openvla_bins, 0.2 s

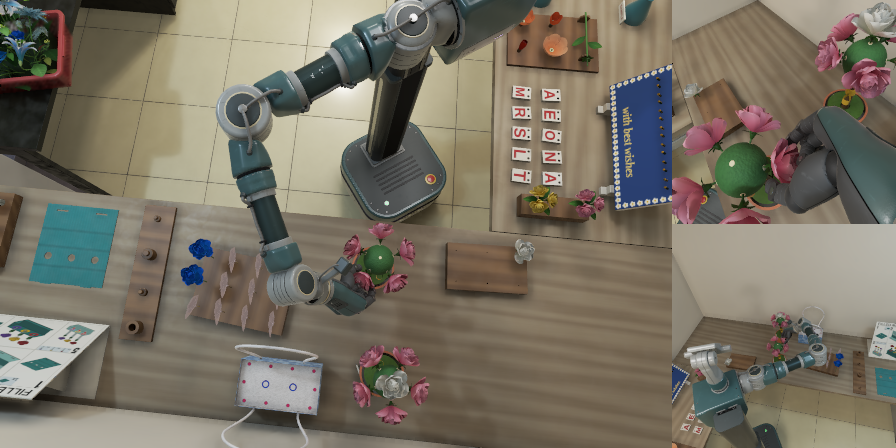R 63 121 975, 38 -37 85, 56 82 10, 21, tips 15 22 124, 15 72 125, 6 44 68, -10 41 61, -22 40 55. Base. Camera 1238, 0 -22 -97

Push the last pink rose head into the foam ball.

127 129 128 128 128 128 17 128 128 128 128 128 128 128 128 128 128 128 128 128 128 128 128 128 128
